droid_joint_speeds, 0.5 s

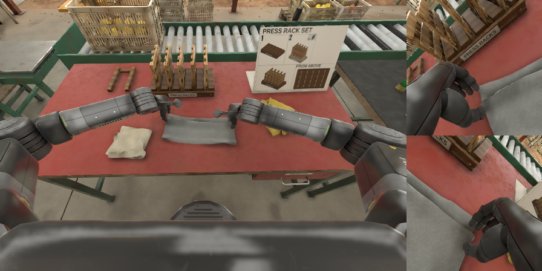R joints 59 38 -82 102 29 -67 70, 496 -129 837, -1 0 -100, 100 5 -1, 30, tips 15 24 124, 21 69 126, 4 70 126, -13 70 122, -28 72 109. L joints 63 43 -82 100 34 -64 67, 521 168 859, 0 -1 -100, -100 2 0, 30, tips 15 -24 124, 21 -69 125, 4 -69 126, -13 -70 122, -28 -72 109. Torso joints 337. Base. Head 0 57. Camera 68 0 1414, 53 0 -85, 0 -100 0

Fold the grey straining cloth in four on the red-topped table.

[-0.01, 0.00, 0.00, 0.00, -0.01, 0.01, 0.00, 0.68, 0.000, 0.000, 0.000, 0.000, 0.000, 0.000, 0.000, 0.000, 0.000, 0.000, 0.000, 0.000, 0.000, 0.000, 0.000, -0.08, -0.04, -0.01, -0.08, -0.09, 0.05, 0.04, 0.68, 0.000, 0.000, 0.000, 0.000, 0.000, 0.000, 0.000, 0.000, 0.000, 0.000, 0.000, 0.000, 0.000, 0.000, 0.000, 0.000, 0.000, 0.000, 0.000, 0.00, 0.00]
